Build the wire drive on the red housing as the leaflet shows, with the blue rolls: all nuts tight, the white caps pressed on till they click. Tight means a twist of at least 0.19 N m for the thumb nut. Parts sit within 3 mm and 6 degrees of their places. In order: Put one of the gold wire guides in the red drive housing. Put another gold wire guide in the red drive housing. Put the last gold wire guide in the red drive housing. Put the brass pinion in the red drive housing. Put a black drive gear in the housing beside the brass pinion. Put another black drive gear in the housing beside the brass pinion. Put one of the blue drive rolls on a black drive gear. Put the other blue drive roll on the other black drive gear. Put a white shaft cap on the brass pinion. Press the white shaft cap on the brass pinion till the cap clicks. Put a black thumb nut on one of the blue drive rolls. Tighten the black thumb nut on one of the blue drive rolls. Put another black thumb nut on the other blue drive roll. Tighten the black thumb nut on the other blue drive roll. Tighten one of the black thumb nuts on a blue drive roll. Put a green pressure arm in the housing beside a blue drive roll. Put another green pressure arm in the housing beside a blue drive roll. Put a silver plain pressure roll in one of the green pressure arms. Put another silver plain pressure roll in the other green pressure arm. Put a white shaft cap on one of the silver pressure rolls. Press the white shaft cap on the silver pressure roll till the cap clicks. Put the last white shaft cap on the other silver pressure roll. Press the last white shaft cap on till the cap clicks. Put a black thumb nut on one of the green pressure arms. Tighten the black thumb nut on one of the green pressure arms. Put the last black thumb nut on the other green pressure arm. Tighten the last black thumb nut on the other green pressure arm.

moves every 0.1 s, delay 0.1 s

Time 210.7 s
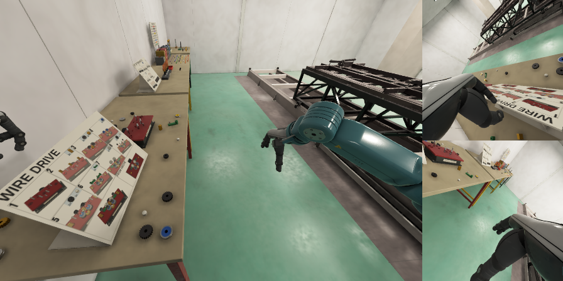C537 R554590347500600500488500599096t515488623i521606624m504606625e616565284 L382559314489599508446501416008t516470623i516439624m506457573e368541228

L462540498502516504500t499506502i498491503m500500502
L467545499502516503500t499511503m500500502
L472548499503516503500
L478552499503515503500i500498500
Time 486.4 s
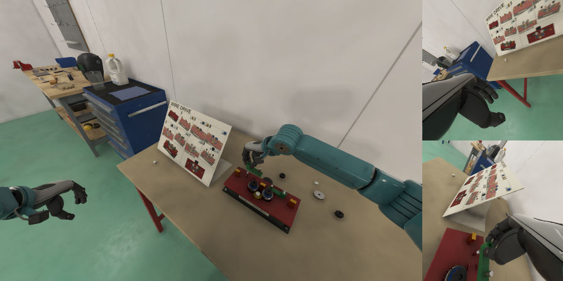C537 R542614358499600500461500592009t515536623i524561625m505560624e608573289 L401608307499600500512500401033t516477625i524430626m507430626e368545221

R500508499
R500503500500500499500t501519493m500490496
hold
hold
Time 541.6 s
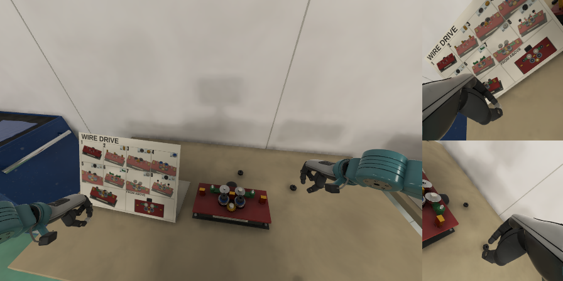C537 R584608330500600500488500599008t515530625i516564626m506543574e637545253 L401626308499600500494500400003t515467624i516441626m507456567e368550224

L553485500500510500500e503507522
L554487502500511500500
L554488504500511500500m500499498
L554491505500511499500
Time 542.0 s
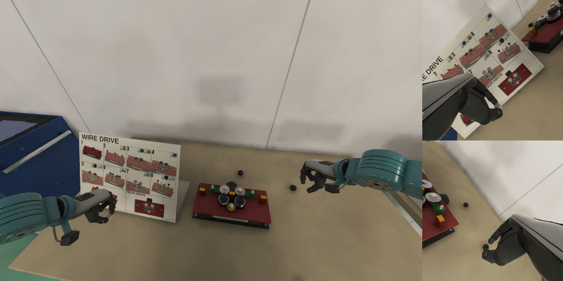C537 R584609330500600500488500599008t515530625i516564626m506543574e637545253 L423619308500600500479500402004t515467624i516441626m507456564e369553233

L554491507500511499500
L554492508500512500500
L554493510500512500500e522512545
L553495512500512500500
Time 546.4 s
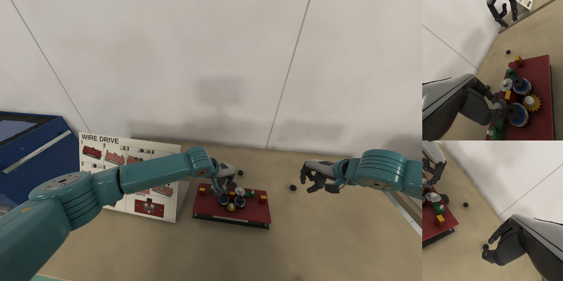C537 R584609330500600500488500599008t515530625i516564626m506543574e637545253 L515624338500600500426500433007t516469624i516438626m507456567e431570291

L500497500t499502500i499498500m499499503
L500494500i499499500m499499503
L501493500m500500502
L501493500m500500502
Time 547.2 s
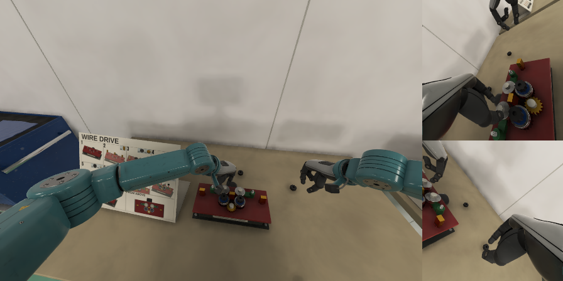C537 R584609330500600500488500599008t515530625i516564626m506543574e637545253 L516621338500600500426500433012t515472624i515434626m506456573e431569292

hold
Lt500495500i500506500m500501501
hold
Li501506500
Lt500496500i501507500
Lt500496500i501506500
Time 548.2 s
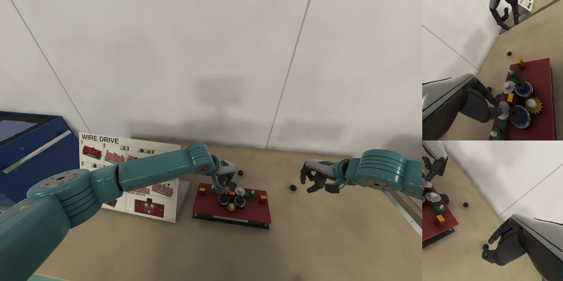C537 R584609330500600500488500599008t515530625i516564626m506543574e637545253 L516621338500600500426500433000t515464624i517447626m506457574e431569292

L500502500t500495500
L500504500t500495500
L500505500t500496499i500504499
L500505500t501494498i501507498m500500498
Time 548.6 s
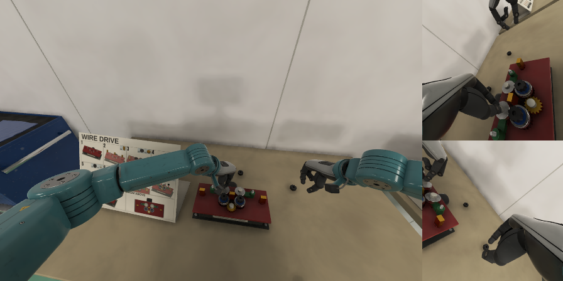C537 R584609330500600500488500599008t515530625i516564626m506543574e637545253 L516621338500600500426500433000t515460625i517448626m506457574e431569291

L500507500500500501500t501490496i502511496m500500497
L500508500t501489496i502512496m500500497
L499508500t501491497i501509497m500500497
Lt501493498i501507498m500500497
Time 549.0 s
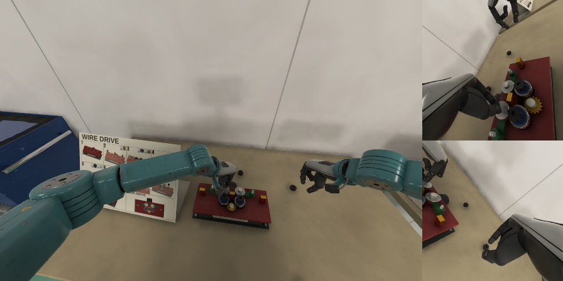C537 R584609330500600500488500599008t515530625i516564626m506543574e637545253 L516622339500600501426500433000t515460625i517450625m506456571e432569292

Lm500500497
Lt500494499i500504499
Lt500495499i500502499m500500501
Lt500493498i500503499m500500502
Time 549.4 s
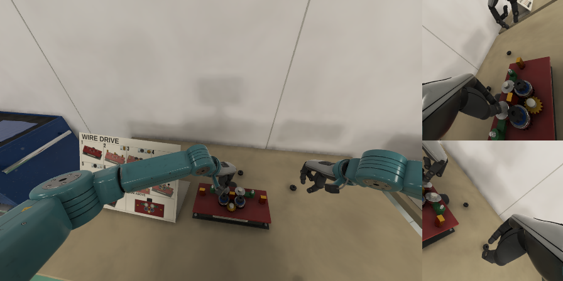C537 R584609330500600500488500599008t515530625i516564626m506543574e637545253 L516622339500600500426500433000t515461625i517450625m506456568e432569292

Lt501490497i501507497
L499505500t501496498i501503499m500500502e499498501
L499503500t500506499i499492500m500500503
L499501500t500512500i498486500m500500504
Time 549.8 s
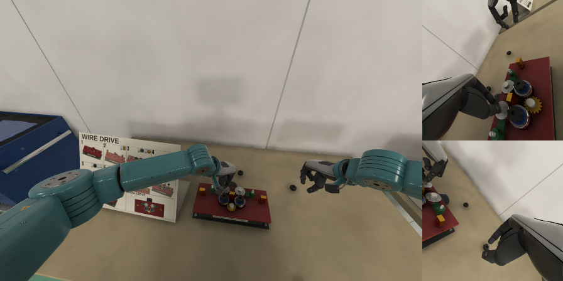C537 R584608330500600500488500599008t515530625i516564626m506543574e637545253 L516622338500600500426500433000t515460624i517449625m506457570e432569292

L499500500t500513500i498484500
L500499500t500512500i499488500m500500502
L500498500t500505500i500495500
Lt500501500i500499500
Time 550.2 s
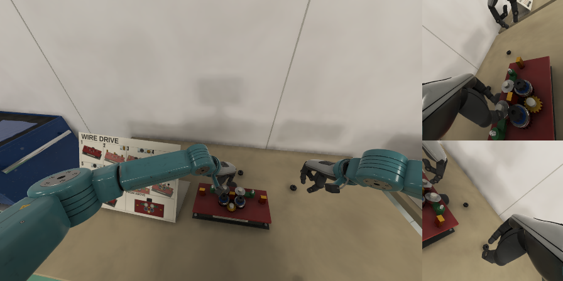C537 R584608330500600500488500599008t515530625i516564626m506543574e637545253 L516622338500600500426500433013t515473624i515433625m506457574e432568292

Li500501500
L500502499
L499505499
L499507499
L500506500
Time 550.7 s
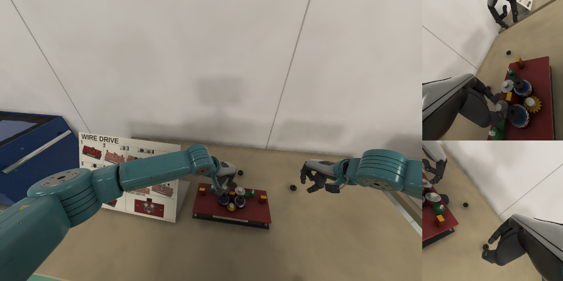C537 R584608330500600500488500599008t515530625i516564626m506543574e637545253 L515622338500600500426500433013t515473624i515434625m506457574e431568292

L500504500
L500503500
hold
hold
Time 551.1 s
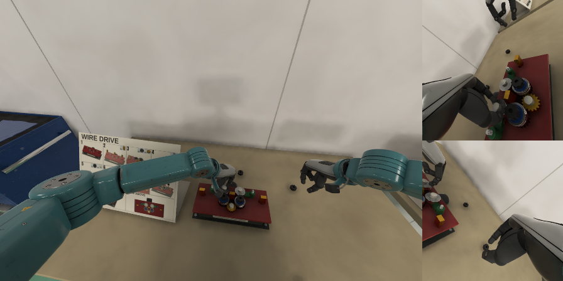C537 R584608330500600500488500599008t515530625i516564626m506543574e637545253 L515624338500600500426500433013t515473624i515434625m506457574e432570291

hold
Lt500496500i500504500
hold
Lt500496500i500505500
Lt500496500i500505500
Lt500496500i500505500
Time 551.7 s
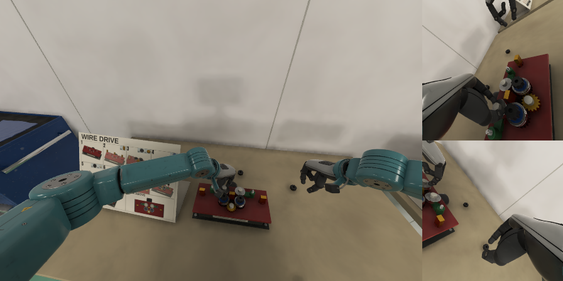C537 R584608330500600500488500599008t515530625i516564626m506543574e637545253 L515624338500600500426500433008t515470624i515436626m506457574e432570291

Lt500496500i501506500
Lt500499500i500503499
Lt500496499i501506498m500500499
Lt501493498i502508497m500500497
Li501508497
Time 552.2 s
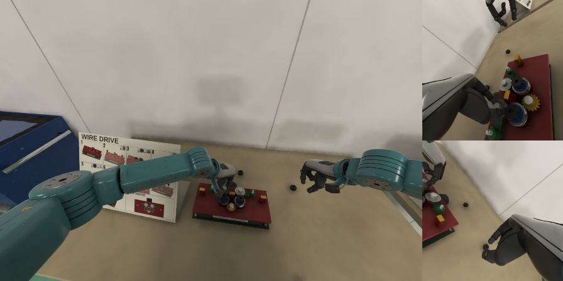C537 R584608330500600500488500599008t515530625i516564626m506543574e637545253 L515624338500600500426500433004t515467625i516440626m506456574e432570291

L500500500t501492498i501509498m500500497
L500499500m500500497
L500498500m500500497
L500497500m500500497
L500497500
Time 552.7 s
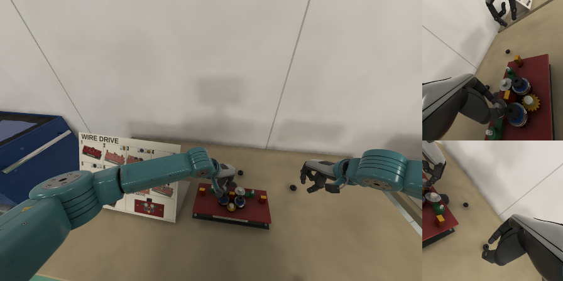C537 R584608330500600500488500599008t515530625i516564626m506543574e637545253 L515624338500600500426500433003t515467624i516440626m507456569e432569291

Lm500500497
hold
hold
Rt500499500i499502500m500500501 Lm500500497
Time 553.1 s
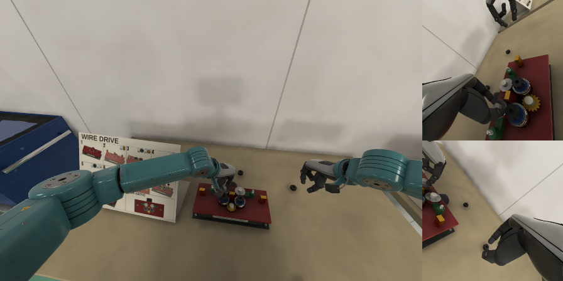C537 R584608330500600500488500599008t515530625i516564626m506543574e637545253 L515623338500600500426500433004t515467625i516441626m507456566e432569291

Rt500490502i500512502m500501510
Rt500475502i502526502m499515535
Rt500465499i506533499m498537547 Lm500499499
Rt501467497i506528497m499558539
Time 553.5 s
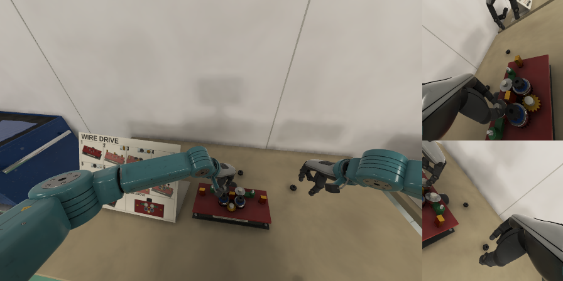C537 R584608330500600500488500599036t515515627i516582628m505548597e637545253 L515623338500600500426500433004t515467625i516441626m507456563e432569291

Ri506518496m502544518
Rm502527502
Rm502512499
Rt500499500i501501500
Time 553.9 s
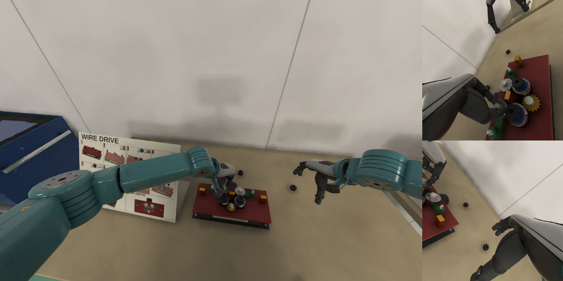C537 R584608330500600500488500599096t515489623i523605624m506601625e637545253 L515623338500600500426500433004t515467625i516441626m507455563e432569291

Rm500504500
Rt500506501i500495501m500498500 Lt501493498i501507498
R503502507500502500500t500514501i500488501m500491500 L500499500t500497499i500503499
R507505515500506500500t500516501i500488501m500488500 Lt500501500i500499500
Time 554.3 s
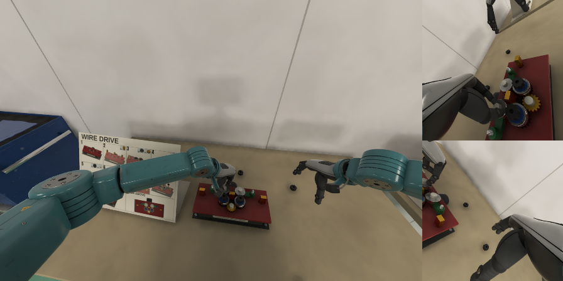C537 R584609330500600500488500599096t516491624i523603625m506604625e637545253 L515623338500600500426500433004t515467625i516441626m507455563e432569291

R511508524500511500500t499514500i500488500m500488500 Lt500501500
R514511529500515500500t499513500i500488500m500488500 L500499500t500502500i500498500
R514514529500517500500t500514500i500488500m500488500 L500492500t500502500i500498500
R513516527500519500500t500514500i500488500m500488500 L499484500t500503500i499497500
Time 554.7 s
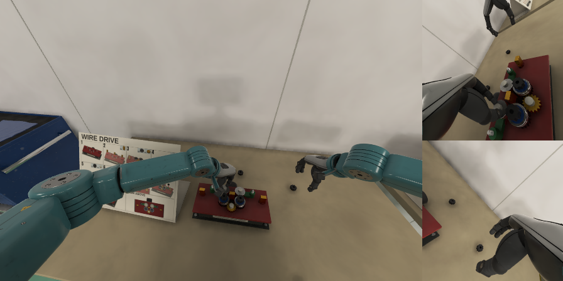C537 R589612340500600500505500600063t515509624i523586625m506589625e635551258 L515623338500600500426500433007t515469625i515438626m507455563e432569291

R511520525501520499500t500511500i500488500m500488500 L491474498500498500500t500501500i499497500m500500502
R510524522501519499500t500502500i500494500m500488500 L480469495500495500500m500500504
R508530517500518499500t500501500i500495500m500495500e486520519 L467470492500492500500m500501504
R506535512500517500500t500498500i500499500 L457477489499491500500i500500499m499501507
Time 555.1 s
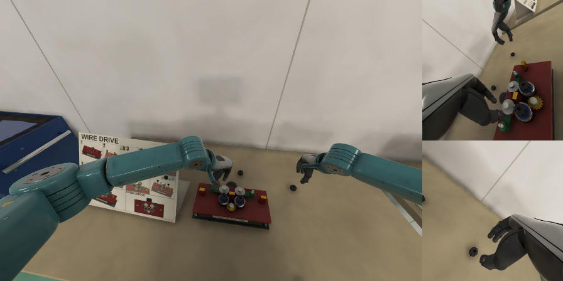C537 R594621350500600500532500595039t515520624i523574626m506574625e630560267 L510612337500600501429500429010t515471625i515435626m507455566e427565292

R503532507501513500500t501506499i500496499m500499499 L451484488499490500500i500501499e456491486
R501525503t500499500i500499500m500499500 L449490487499489500500m500499504e455492482
R500514500500502499500t500503500i500498500m500498500 L449494486500488500500m500500502
R500506500t501511498i500494499m500494499 L448496487500487501500m500500502
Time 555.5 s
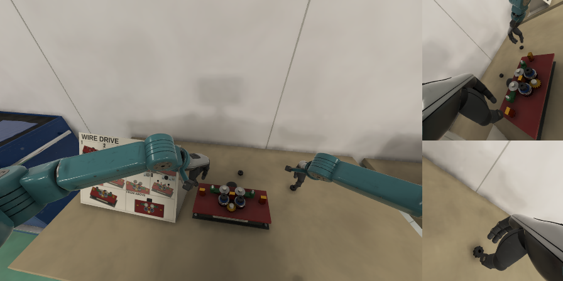C537 R595633353500600500546500589036t515521624i523572625m506573625e625567272 L490606331500600501441501419010t515471625i515436625m506456571e409561286

Rt500499500i501500500m500500501 L448498487499486501500
Rt500498500i500501500m500500501 L448499487499486500500m500500502
Rt499495501m500502501 L448500487499486500500
L448500487500485500500e467493466
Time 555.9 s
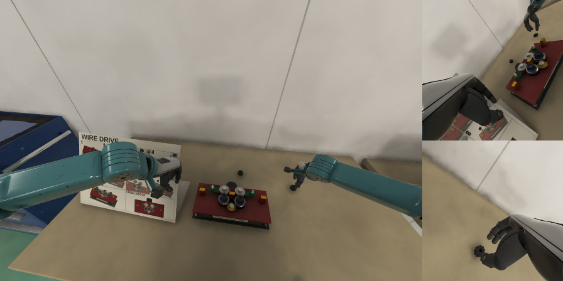C537 R595634353500600500546500589033t515523624i524571625m506571626e624568272 L468605326500600501458501409009t515471625i515436625m506457574e393561275

L448501487500485501500e469491465
L448502487499486501500e472491463
R500500500 L448503487499486500500e475491460
L448503487500486500500
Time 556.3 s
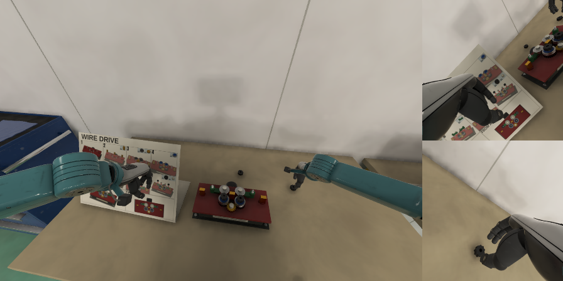C537 R595634353500600500546500589034t515522624i523571625m506571626e624568272 L447605320500600500478500402009t515471625i515436625m506456574e380558259

L449503487500487500500
L449503487499488501500
L449503487499488500500
L448504487500489500500
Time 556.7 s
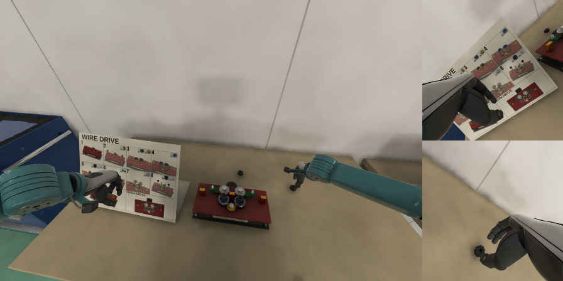C537 R595634353500600500546500589034t515522624i523571625m506572626e624568272 L425607314500600500496500400009t515471625i515436625m506456574e371553242

L450504488500491500500
L455504489500492501500
L464503491500494501500
L475502494500497500500
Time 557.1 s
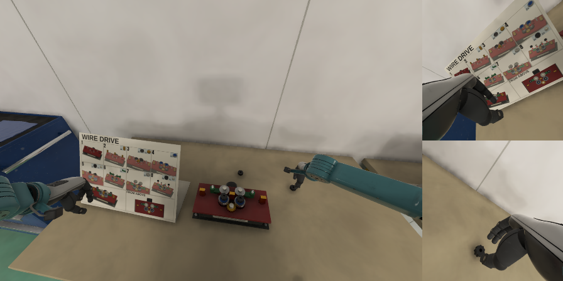C537 R595634353500600500546500589034t515522624i523571625m506572626e624568272 L405608309500600500510500400009t515471625i515436625m506456574e368547226

L486501497500499500500
hold
hold
hold
R500506500
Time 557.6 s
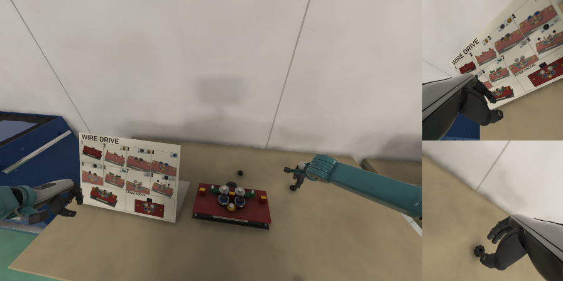C537 R595634353500600500546500589034t515522624i523571625m506572626e624568272 L400609308500600500511500401009t515471625i515436625m506456574e368545221

R500512500
R500518500500500501500
R500520500
R500518500
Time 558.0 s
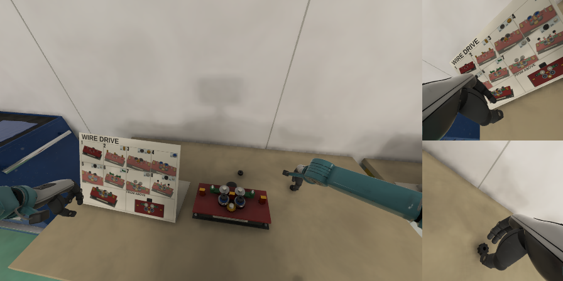C537 R595640353500600500546500589034t515522624i523571625m506572626e623570272 L400608308500600500511500401009t515471625i515436625m506456574e368545221

R499514500
R500507500
hold
R500500500
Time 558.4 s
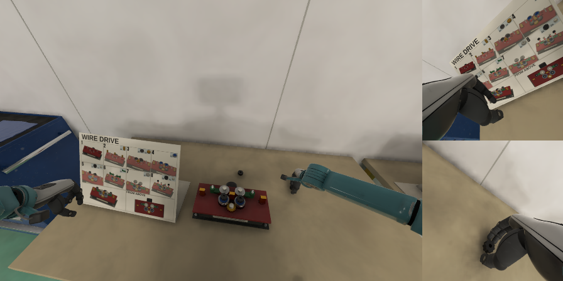C537 R595645353499600500546500589034t515522624i523571625m506572626e622573273 L400608308500600500511500401009t515471625i515436625m506456574e368545221

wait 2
Rt500505500i500496500m500494499
hold
Rt500505500i500496500
Rt500504500i500496500m500496500
Rt500504500i500496500m500496500
